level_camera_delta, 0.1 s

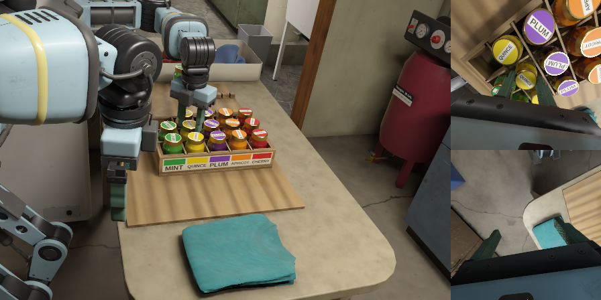R -96 431 514, 0 100 0, -5 0 100, 110. L -15 598 995, 0 100 0, 89 0 -47, 42. Base. Camera 1470, 7 55 83, 99 -13 0

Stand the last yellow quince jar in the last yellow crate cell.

R500500500 L500501500500500500515 B500500500
